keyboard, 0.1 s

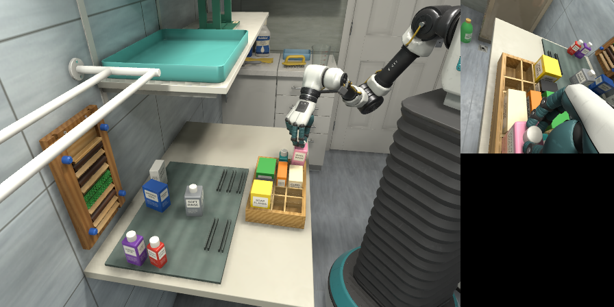R 232 536 910, 5 100 -2, -63 1 -78, 16, tips 15 29 124, 24 59 125, 6 61 125, -10 43 56, -22 42 51. Base. Camera 696, -1 54 84, 100 2 0

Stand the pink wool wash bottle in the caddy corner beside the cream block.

> a1 f1 w2 k1 x14
